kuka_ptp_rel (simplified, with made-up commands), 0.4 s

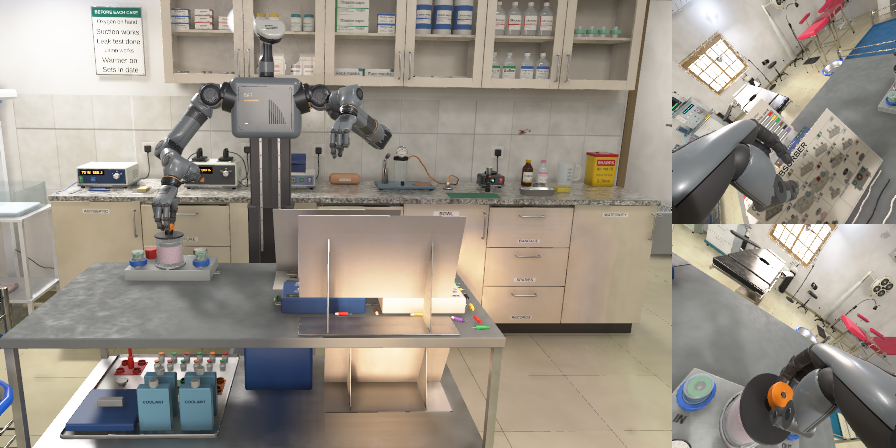R joints 8 41 -28 101 11 -62 52, 572 -297 184, 1 0 -100, 97 -23 1, 28, tips 16 24 123, 26 69 125, 6 68 125, -14 43 56. L joints 10 57 0 130 56 -83 21, 520 286 431, 1 0 -100, -95 30 0, 12, tips 17 -27 123, 25 -66 125, 6 -44 75, -13 -40 67. Torso joints 907. Base. Camera 2462 216 656, -97 3 -24, 3 100 2

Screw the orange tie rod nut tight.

R: PTP_REL {A1 0.61, A2 -2.29, A3 -0.54, A4 -0.92, A5 -4.71, A6 -4.40, A7 7.63}
R: GRIP(13.0)
R: SET_thumb({thumb_x 1.2, thumb_y 0.8, thumb_z -1.0})
L: PTP_REL {A1 -0.08, A2 -0.03, A3 -0.07, A4 0.01, A5 -0.11, A6 0.08, A7 -0.01}
L: GRIP(12.2)
